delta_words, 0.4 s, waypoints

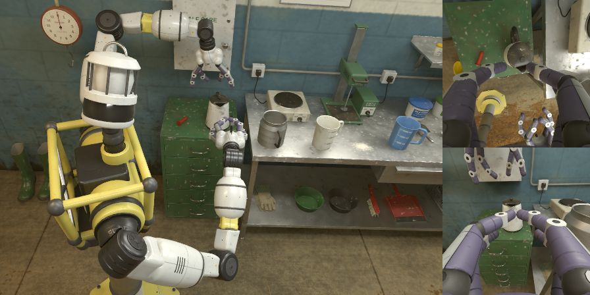R 107 1130 1519, -5 14 99, 100 0 5, 0, tips 29 -13 234, 29 13 235, -29 62 235, -29 -62 235. L 15 1017 1785, 16 97 16, 98 -14 -12, 47, tips 29 36 235, 29 -36 235, -29 -117 235, -29 117 234. Camera 2189, 4 65 76, 100 -6 0

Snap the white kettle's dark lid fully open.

R left 34 down 42 away 122 cw 1t500500500i500500500m500500500r500500500 L right 51 down 89 away 14 tipnear 6 ccw 11 tipleft 8 close 1t500500500i500500500m500500500
